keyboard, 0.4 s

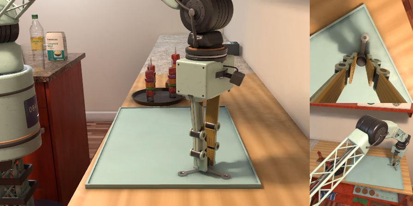R 106 387 789, 0 100 0, -64 0 -77, 24. Base. Camera 1308, -1 30 95, 100 3 0

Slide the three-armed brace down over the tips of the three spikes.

> a8 r44 w50 q4 x23
